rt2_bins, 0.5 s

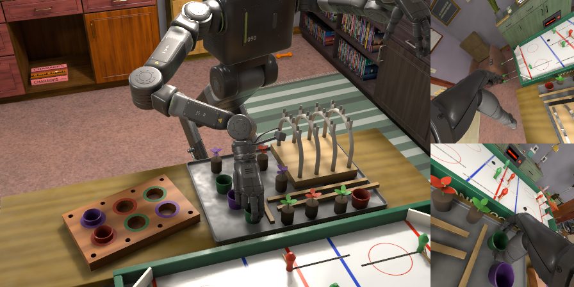R 569 -352 44, 0 0 -100, 93 -38 0, 49, tips 15 15 124, 23 79 125, 7 79 126, -10 40 66, -21 39 60. L 599 80 426, -1 0 -100, -100 0 1, 96, tips 15 12 123, 21 -106 124, 4 -106 125, -13 -107 122, -28 -104 102. Base. Camera 1406 -931 979, -71 40 -58, 50 87 -2

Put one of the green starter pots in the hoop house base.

0 128 128 127 128 128 128 174 128 131 128 128 126 128 128 125 127 128 128 128 128 128 128 128 128 128 128 128 128 0 128 128 128 128 128 128 128 128 128 128 128 128 128 128 128 128 128 128
